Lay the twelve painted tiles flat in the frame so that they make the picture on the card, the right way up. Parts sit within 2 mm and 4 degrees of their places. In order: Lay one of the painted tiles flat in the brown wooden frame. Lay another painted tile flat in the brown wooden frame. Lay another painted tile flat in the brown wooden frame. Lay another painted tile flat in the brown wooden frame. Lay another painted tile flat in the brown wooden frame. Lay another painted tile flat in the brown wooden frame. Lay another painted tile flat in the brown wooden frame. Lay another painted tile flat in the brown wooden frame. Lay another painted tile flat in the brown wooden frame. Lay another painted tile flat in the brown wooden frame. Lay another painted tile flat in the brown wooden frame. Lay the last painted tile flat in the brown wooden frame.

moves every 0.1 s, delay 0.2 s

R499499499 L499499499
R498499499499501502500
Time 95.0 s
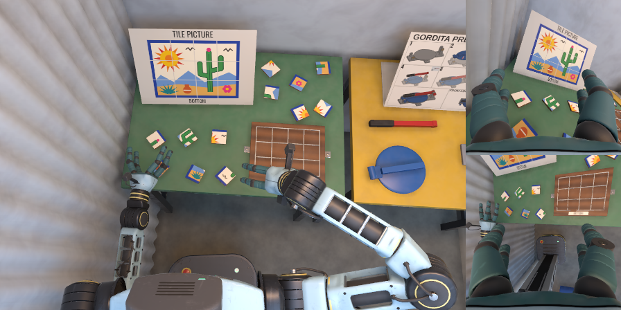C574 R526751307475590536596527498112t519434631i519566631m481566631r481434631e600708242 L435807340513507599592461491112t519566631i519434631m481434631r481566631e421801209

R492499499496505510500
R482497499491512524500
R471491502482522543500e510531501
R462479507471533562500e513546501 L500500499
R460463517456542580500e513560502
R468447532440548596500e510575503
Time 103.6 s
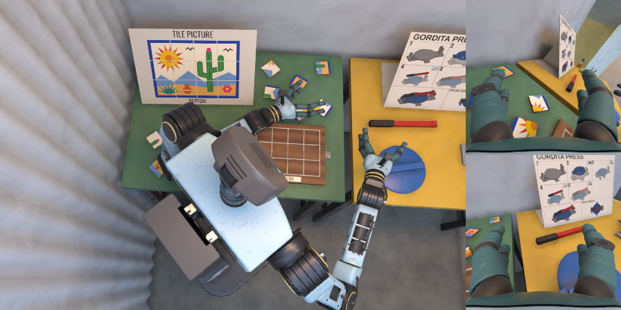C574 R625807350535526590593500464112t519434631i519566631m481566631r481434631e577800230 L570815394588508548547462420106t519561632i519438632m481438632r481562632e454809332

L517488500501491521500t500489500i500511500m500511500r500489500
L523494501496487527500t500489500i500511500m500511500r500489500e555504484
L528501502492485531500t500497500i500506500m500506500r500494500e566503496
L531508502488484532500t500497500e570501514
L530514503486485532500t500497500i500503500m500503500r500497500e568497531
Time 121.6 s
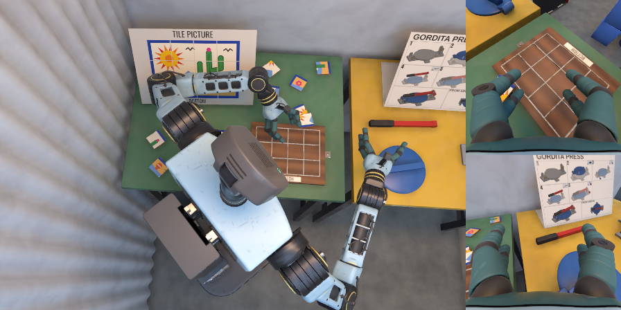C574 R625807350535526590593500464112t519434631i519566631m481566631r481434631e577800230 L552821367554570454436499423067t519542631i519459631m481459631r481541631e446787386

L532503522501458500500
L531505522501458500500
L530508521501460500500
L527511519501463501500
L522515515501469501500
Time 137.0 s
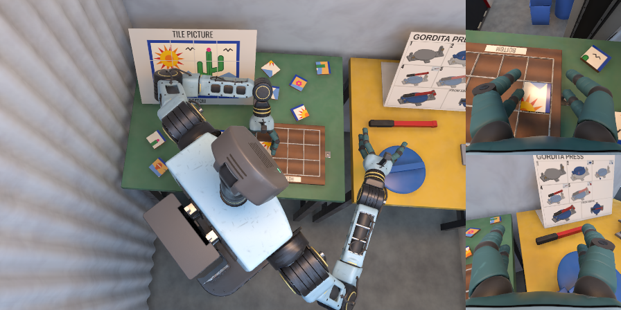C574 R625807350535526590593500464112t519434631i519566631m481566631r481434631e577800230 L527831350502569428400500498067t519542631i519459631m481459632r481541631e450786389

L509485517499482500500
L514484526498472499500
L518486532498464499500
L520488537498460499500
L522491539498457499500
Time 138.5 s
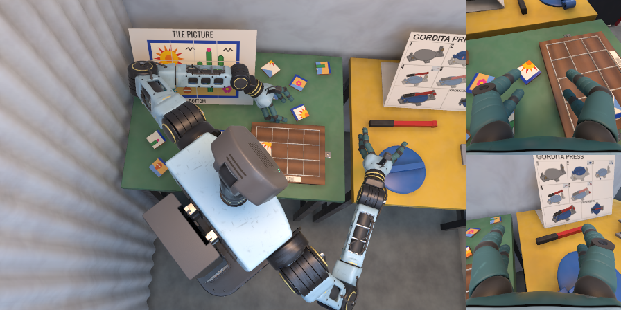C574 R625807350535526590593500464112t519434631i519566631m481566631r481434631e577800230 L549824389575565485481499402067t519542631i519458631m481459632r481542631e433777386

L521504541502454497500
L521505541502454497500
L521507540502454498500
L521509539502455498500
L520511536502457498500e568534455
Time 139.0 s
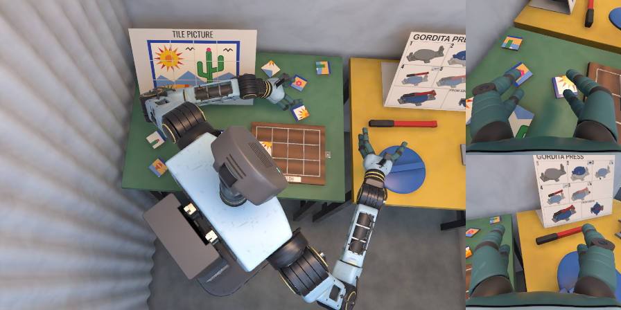C574 R625807350535526590593500464112t519434631i519566631m481566631r481434631e577800230 L558825406573562530538499407067t519542631i519458631m481459632r481542631e446800369

L519513532502461498500e566523463
L516514525502467499500e557513472
L512515518502475499500
L508513510502484500500
L504509505501491500500
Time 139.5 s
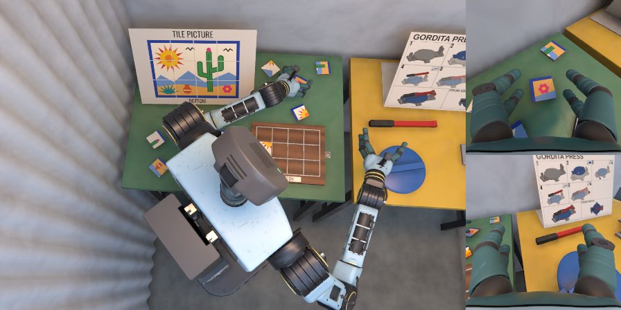C574 R626807350535526590593500463112t519434631i519566631m481566631r481434631e577800230 L564830421550560563579499439067t519542631i519458631m481459632r481542631e469809356

L502505501
L500502500
hold
hold
hold
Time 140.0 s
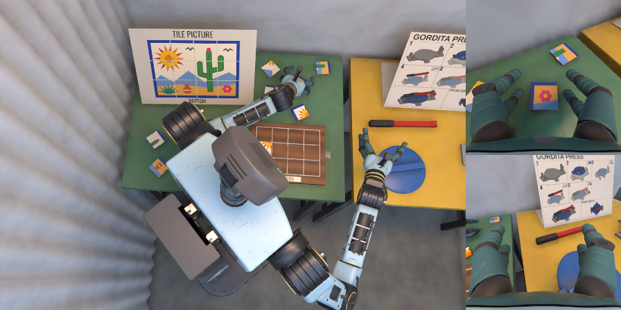C574 R626807350535526590593500464112t519434631i519566631m481566631r481434631e577800230 L566833423542559569585500447067t519542631i519458631m481459632r481542631e473810354

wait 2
L500505500
L500511500501500500500
L500513500
L500512500t500495500i500506500m500505500r500495500
L500507501t500489500i500512500m500511500r500489500
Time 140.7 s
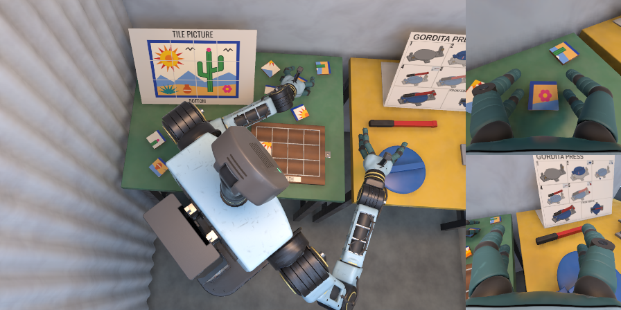C574 R626807350535526590593500464112t519434631i519566631m481566631r481434631e577800230 L566835423542559569585500448067t519542631i519458631m481459632r481542631e473810353

Lt500489500r500488500
Lt500488500i500512500m500511500r500488500
Lt500489500i500511500m500512500r500488500
Lt500494500i500505500m500501500r500500499
Lt500499499m500502499r500498499
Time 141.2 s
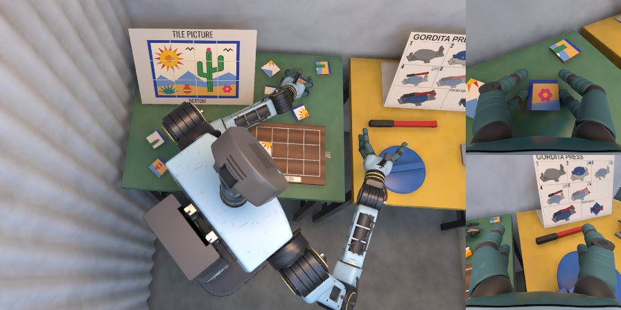C574 R626807350535526590593500464112t519434631i519566631m481566631r481434631e577800230 L566837423543558569585500447039t519527632i519472631m481467632r481534632e474810353

Lt500498499i500504499m500507498r500493499
L499502501t500497499i500506498m500509498r500490499
hold
hold
hold
hold
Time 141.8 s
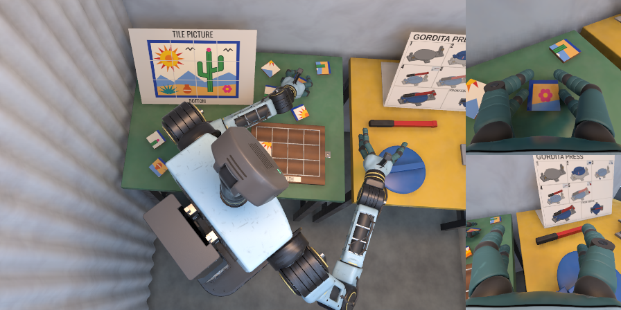C574 R626807350535526590593500464112t519434631i519566631m481566631r481434631e577800230 L567837423543558569585500447025t519522630i519481630m481468631r481534631e474810353

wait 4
L499499500500500500500
L499495497500503500500
L500489489500510500500
L500483479500519500500
L501480467500529500500e462494523
L502481458500537500500e454488533
L503483453500542500500e453480542
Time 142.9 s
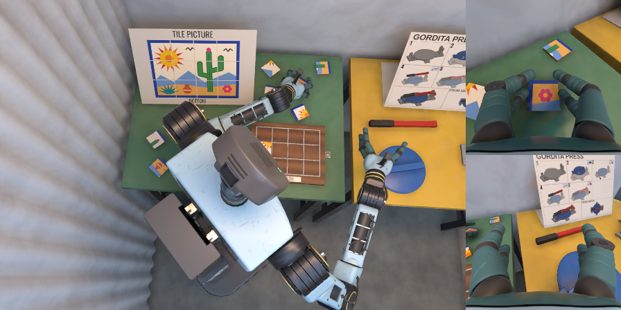C574 R626807350535526590593500464112t519434631i519566631m481566631r481434631e577800230 L567834418553559562576500435025t519522630i519481630m481468631r481533631e467809355

L503486450500545500500e457473549
L503488449499546500500e464466554
L503490448499546500500e473461557
L502491448499546500500
L502493449499546500500
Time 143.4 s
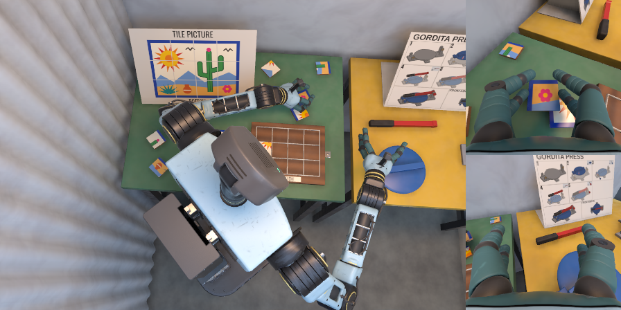C574 R625807350535526590593500464112t519434631i519566631m481566631r481434631e577800230 L570828398577559524528501404025t519522630i519481630m481468631r481533631e452800373

L501494450499546500500
L501494452499546500500
L501495452499546500500
L502495451499546500500
L503495450499547499500
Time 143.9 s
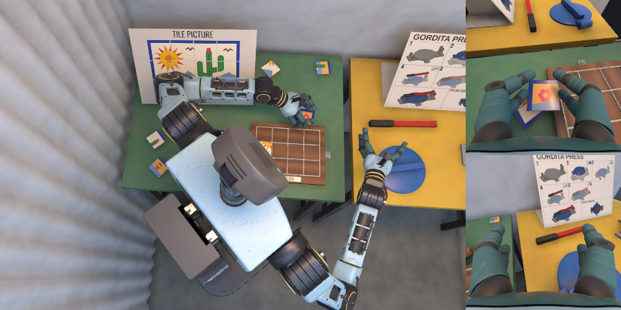C574 R625807350535526590593500464112t519434631i519566631m481566631r481434631e577800230 L571826378577560475469501405025t519522630i519481630m481468631r481533631e453787389

L504495448499547499500
L504496448499547499500
L504497448499547500500
L504500448499546500500
L503502449500546500500
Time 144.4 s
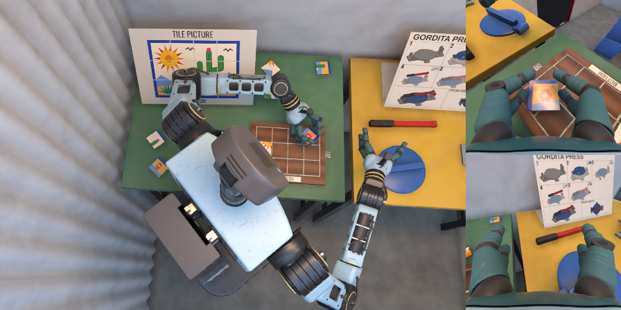C574 R626807350535526590593500463112t519434631i519566631m481566631r481434631e577800230 L572826358549559436420500440025t519522630i519481630m481468631r481533631e469789390

L503504452500543500500
L502506456500540500500
L502509464500532500500
L501511472501525500500
L500511482501516500500
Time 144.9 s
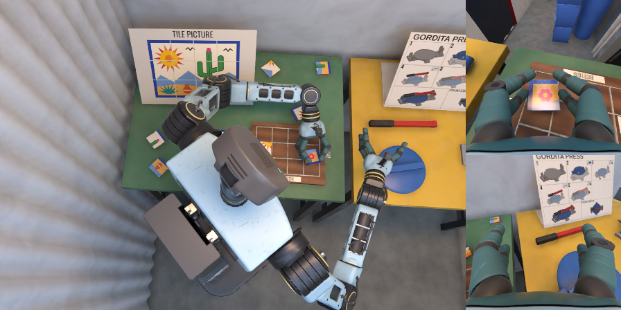C574 R626807350535526590593500463112t519434631i519566631m481566631r481434631e577800230 L573828340507558419400500492025t519522630i519481630m481468631r481533631e493790384

L499508490
L499505496
hold
hold
L499500499500500500500
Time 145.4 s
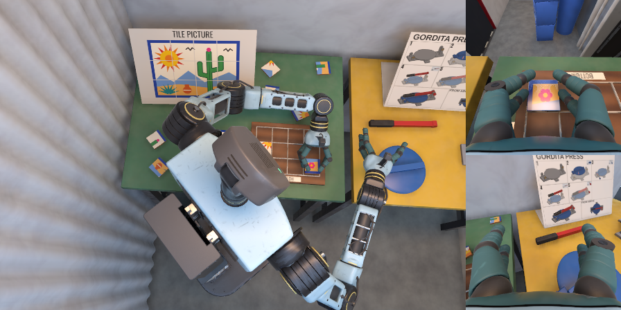C574 R626807350535526590593500464112t519434631i519566631m481566631r481434631e577800230 L573831335495559419400500506025t519522630i519481630m481468631r481533631e499789381

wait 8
L499503500
L499506499
L499507499
L499506499
L499504500t500504500i500495501m500505499r500495499
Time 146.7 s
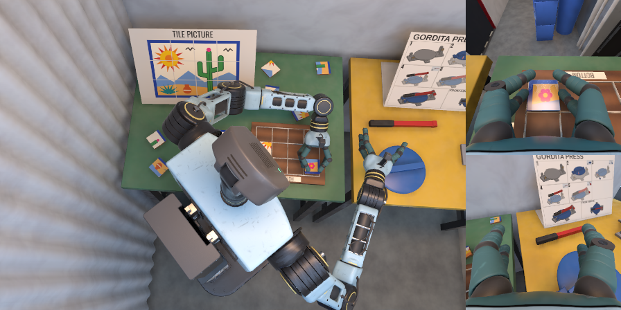C574 R626807350535526590593500464112t519434631i519566631m481566631r481434631e577800230 L573832335495559419400500506025t519522630i519481630m481468631r481533631e500789380

Lt500512501i500487502m500499500r500501500
Lt500516501i500482502m500494500r500505500
L499500500t500514501i500484501m500494500r500505500
Lt500508500m500494500r500505500
Lm500497500r500503500
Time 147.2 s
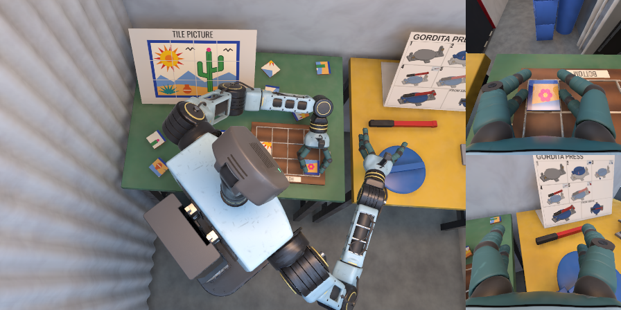C574 R626807350535526590593500464112t519434631i519566631m481566631r481434631e577800230 L573834335495559419400500506049t519534631i519469631m481465631r481536631e500790380

Lm500499500r500501500
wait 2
R498496500 L499496501500499500500
R498492499 L499491503500498500500
R496479499497502501500 L498479510500494500500
R494465498494505503500 L497466518500489500500
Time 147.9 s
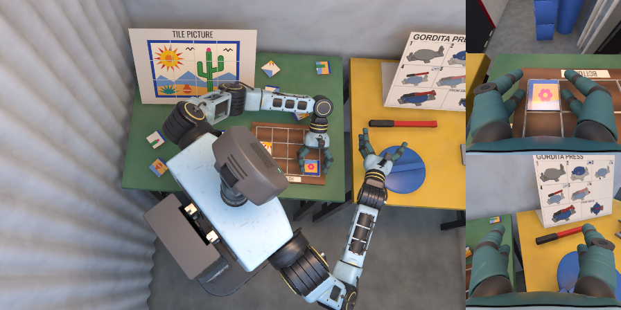C574 R626807350535526590593500464112t519434631i519566631m481566631r481434631e577800230 L573834335495559419400500506061t519539631i519462631m481461631r481539631e500790380

R491449496490508505500 L496451530500481500500
R487439494486512507500e512500533 L495441540499475500500
R486436492483515509500 L494435548499470500500
R485440490482516510500 L494432551499468500500
R487455490484515509500 L494432553499467499500
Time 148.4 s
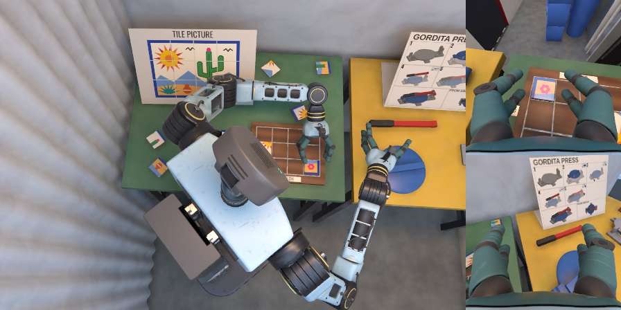C574 R623791349541538583590500456112t519434631i519566631m481566631r481434631e579801238 L573818345512559420401500485062t519539631i519461631m481461631r481539631e488787389

R488471492487512508500 L494432554499466499500
R492486494 L494433555499465499500e459472523
R495496497495504503500 L494433555499465500500
L494434556499464500500
L495434557499464499500
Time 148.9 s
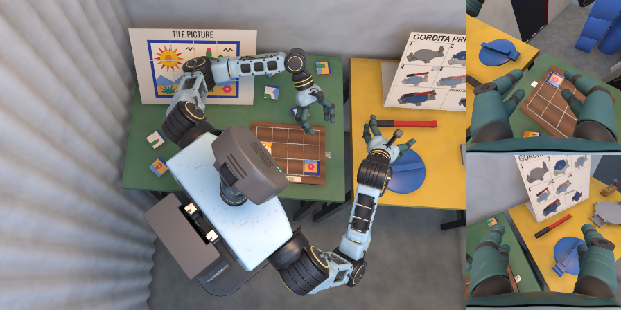C574 R619778346548555568582500442112t519434631i519566631m481566631r481434631e585797251 L572795364544559432416501447062t519539631i519461631m481461631r481539631e473780397

L495436558499463499500
L495438557499463499500
L495442556499464499500
L495448552500466499500
R500500498 L496460544500471499500
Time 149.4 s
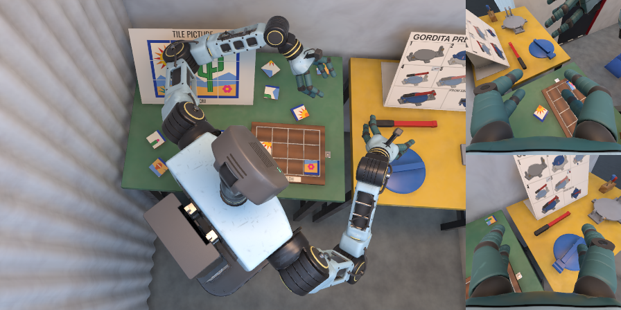C574 R619778346548557566581500441112t519434631i519566631m481566631r481434631e585797252 L570768390572558463455500411062t519539631i519461631m481461631r481539631e460765404

L497473534500477499500
L498486522500485499500
L498495512
L499500505501496499500
hold
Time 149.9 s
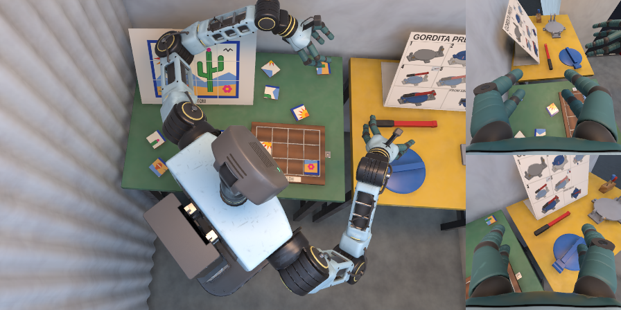C574 R619778346548557566581500441112t519434631i519566631m481566631r481434631e585797252 L569755405581558489487499401062t519539631i519461631m481461631r481539631e458760405

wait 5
L499499498
R500500498
hold
hold
hold
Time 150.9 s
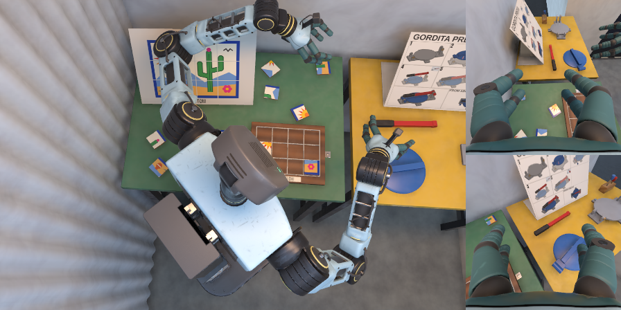C574 R619778345548557566581500441112t519434631i519566631m481566631r481434631e585797252 L569755406582557491489500401062t519539631i519461631m481461631r481539631e457760405

hold
B501495503
B503486508
L501499497 B505476515
B507466521
B510457526
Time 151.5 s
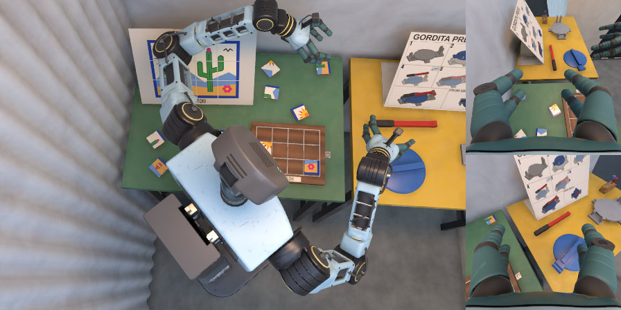C574 R620778346547557567582499443112t519434631i519566631m481566631r481434631e590797250 L569755406582557492491500400062t519539631i519461631m481461631r481539631e459760401

B512449531
B513443535
L500500499 B515438539
B516435541
B517432542
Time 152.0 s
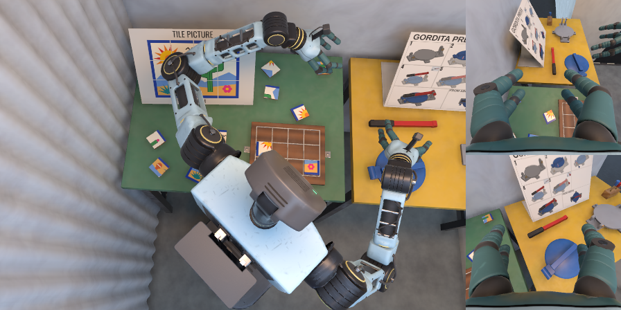C574 R634778343540557572588500452112t519434631i519566631m481566631r481434631e615797245 L577755397582557501501500400062t519539631i519461631m481461631r481539631e468760379

B517431542
B516432542
B516434541
B515438539
B514443535
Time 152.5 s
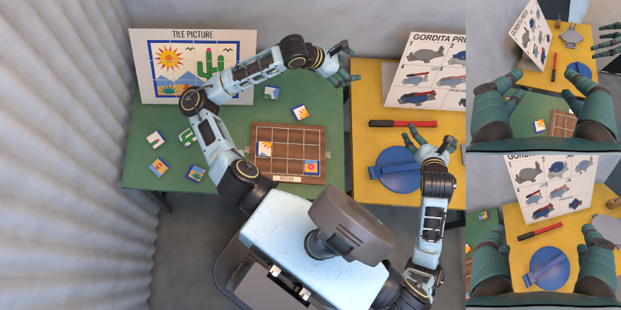C574 R653778342528557577594500466112t519434631i519566631m481566631r481434631e649797244 L589755387581557514517500401062t519539631i519461631m481461631r481539631e483760353

B511450531
B509458526
B507466521
B506476515
B503486509
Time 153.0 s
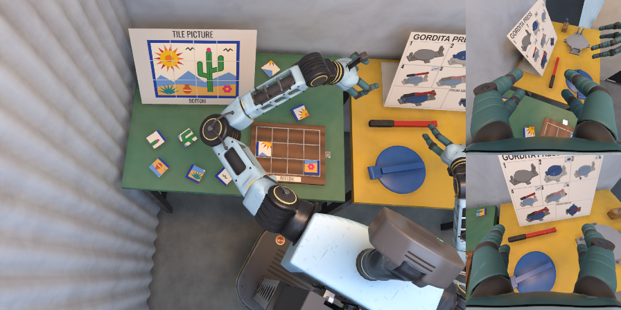C574 R668778344519557580597500477112t519434631i519566631m481566631r481434631e673797245 L599755381579557523528500404062t519539631i519461631m481461631r481539631e495760336

hold
hold
R497498499
hold
hold
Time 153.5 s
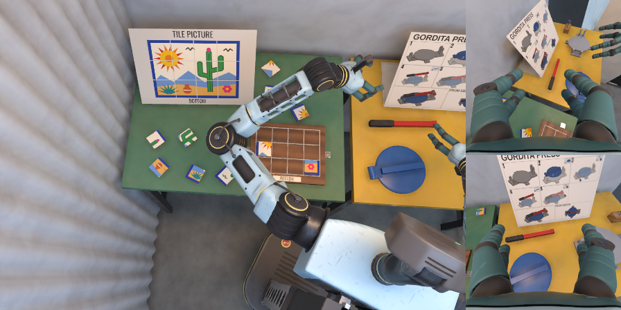C574 R670778345517557580598500479112t519434631i519566631m481566631r481434631e677797246 L600755380578557525530500405062t519539631i519461631m481461631r481539631e497760334

hold
hold
hold
hold
hold
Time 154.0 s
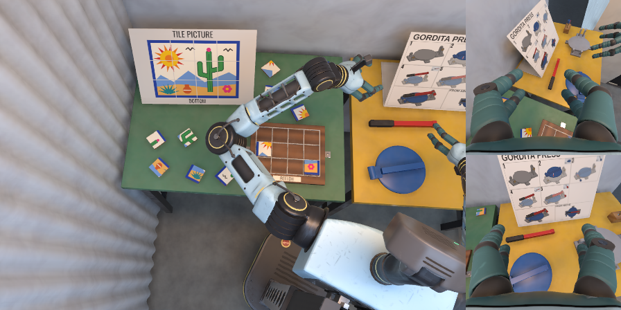C574 R670778345517557580598500479112t519434631i519566631m481566631r481434631e677797246 L600755380578557525530500405062t519539631i519461631m481461631r481539631e497760334

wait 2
R500502499 L500502498
R500508499e500509501 L500508498e501509501
R500517498e500517501 L500516498e501518501
R500525498e500526500 L500525499e501526501
R500532499e499530498 L500532499e500531500
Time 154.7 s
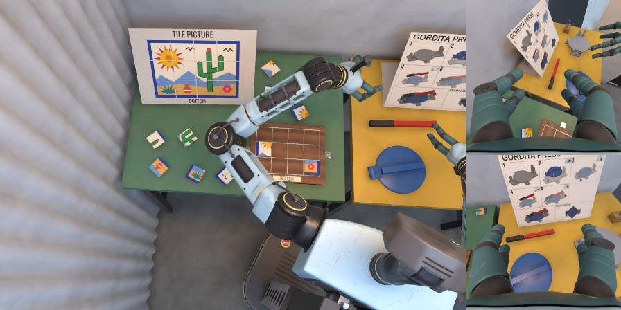C574 R670779345517557580598500479112t519434631i519566631m481566631r481434631e676799246 L599757380578557525530500405062t519539631i519461631m481461631r481539631e497762334

R500534499e499531497 L500534499e500531499
R500532499e499530498 L500532498e500531499
R500529498e500529499 L500529498e501529500
R500528498e500528500 L500527498e501529501
R500529498e500528500 L500528499e501529501
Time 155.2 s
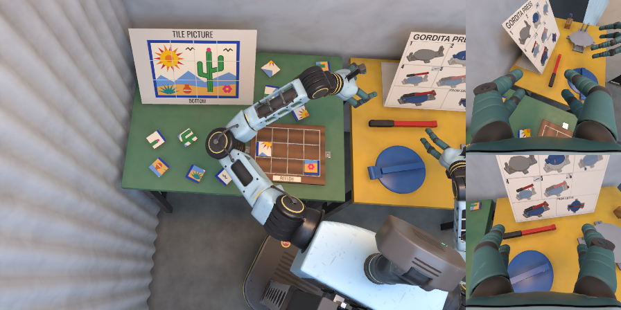C574 R670791345517557580598500479112t519434631i519566631m481566631r481434631e676811245 L599769380578557525530500405062t519539631i519461631m481461631r481539631e497774333

R500528499e500528501 L500527499e501529501
R500528499e500528501 L500528499e501529501
R500527499e500528501 L500528499e501529501
R500526499e500528502 L500526499e502529501
R500522499e501526505 L500522498e503528502
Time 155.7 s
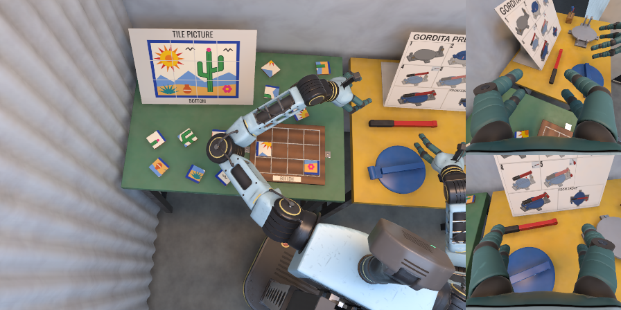C574 R670803345517557580598500479112t519434631i519566631m481566631r481434631e676822245 L599780380578557525530500405062t519539631i519461631m481461631r481539631e497785333

R501514499e501519505 L500514498e503520503
hold
hold
hold
hold
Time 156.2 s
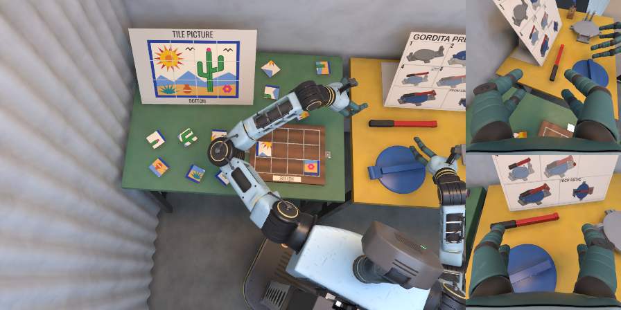C574 R670809345517557580598500479112t519434631i519566631m481566631r481434631e677829246 L599787380578557525530500405062t519539631i519461631m481461631r481539631e497792334

hold
L500497501500499500500
L500496504500497500500
L499499514500490500500
L497505526500481500500
L496517541500472500500
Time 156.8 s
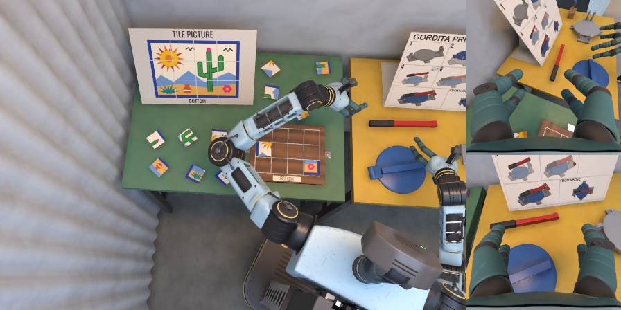C574 R670809345517557580598500479112t519434631i519566631m481566631r481434631e676829246 L599786381578557526532500405062t519539631i519461631m481461631r481539631e498792334

L494529552501464499500t500503500i500497500m500497500r500503500
L494539560501460499500
R500500499 L493545563501457499500t500502500
L493549564501456500500
L493552564502456500500
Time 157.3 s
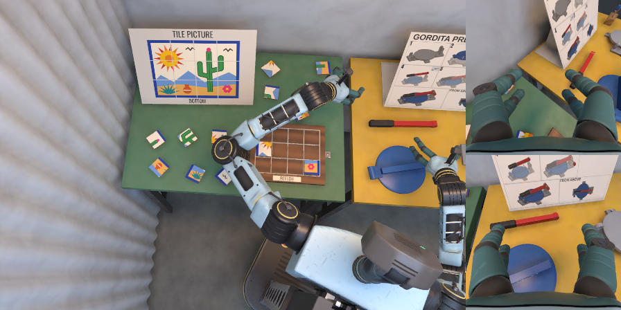C574 R670809345517557580598500479112t519434631i519566631m481566631r481434631e676829246 L597795400562557554566499425066t519541631i519459631m481459631r481541631e503795336

L493554563502456500500
L494556560502457500500
L494556554502460500500e561516507
L495554547502465501500
L496546536502473501500
